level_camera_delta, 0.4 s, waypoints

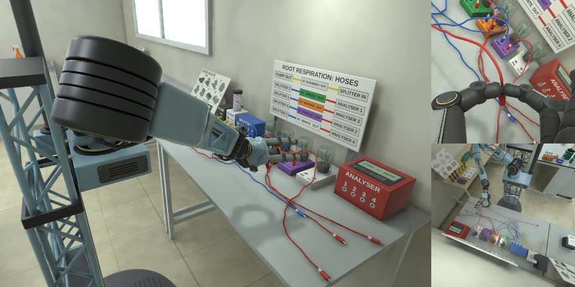R 188 487 874, 55 56 62, 82 -51 -27, 1, tips 0 -15 158, 30 116 164, 0 9 161, -30 116 164. Base. Camera 659, 0 43 90, 100 0 0

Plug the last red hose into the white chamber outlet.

R539497514533517499499t500504498i500501500m500493496r500500500 B500500500
